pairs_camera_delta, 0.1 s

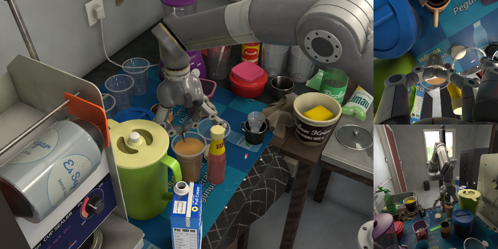R -10 17 1105, 6 77 63, 92 -30 27, 0, tips 0 -14 158, 30 108 169, 0 7 160, -30 107 171. Camera 900, -3 -74 -67

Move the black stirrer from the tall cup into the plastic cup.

position x=+3 y=-15 z=-10 rotation rx=+0.0 ry=+0.0 rz=+0.0 thumb thumb_x=+0 thumb_y=+4 thumb_z=-2 index index_x=+0 index_y=-8 index_z=+4 middle middle_x=+0 middle_y=-6 middle_z=-3 ring ring_x=+0 ring_y=+4 ring_z=-3
